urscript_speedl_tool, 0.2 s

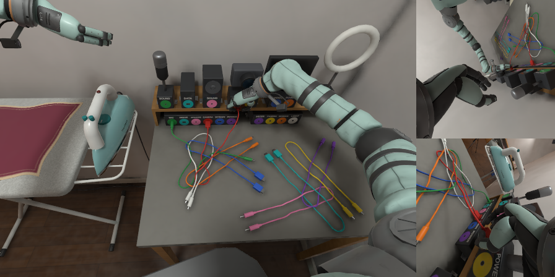R 123 493 511, -3 96 29, -100 0 -8, 9, tips 15 24 91, 15 55 92, 5 37 62. L -236 225 463, 45 53 72, -85 0 53, 20, tips 13 -23 105, 18 -55 105, 4 -56 105. Base. Head -19 46. Camera 606, 3 79 61, 100 -3 0

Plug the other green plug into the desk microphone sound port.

speedl(in_tool([0.007, 0.005, -0.084, 0.03, 0.01, 0.09]), a=5) # right
rq_move(224) # right
set_thumb([0.000, 0.000, 0.000]) # right
set_index([0.000, 0.000, 0.000]) # right
set_middle([0.000, 0.000, 0.000]) # right
speedl(in_tool([0.000, 0.000, 0.000, 0.00, 0.00, 0.00]), a=5) # left
rq_move(191) # left
set_thumb([0.000, 0.000, 0.000]) # left
set_index([0.000, 0.000, 0.000]) # left
set_middle([0.000, 0.000, 0.000]) # left
set_base([0.000, 0.000, 0.00])
set_head([0.00, 0.00])
